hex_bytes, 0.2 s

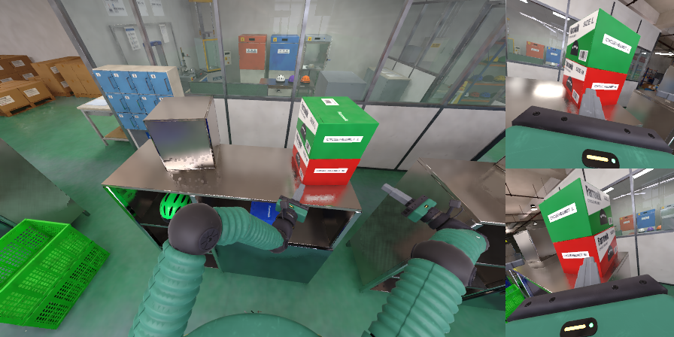R 557 533 469, -50 1 87, 87 1 50, 0. L 203 534 469, 50 1 87, 87 -1 -50, 0. Base. Head 0 41. Camera 1944, 0 67 74, 100 0 0

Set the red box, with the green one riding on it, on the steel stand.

8197E37CE800800800FF181981B7CE800800800FFF87C803809800800
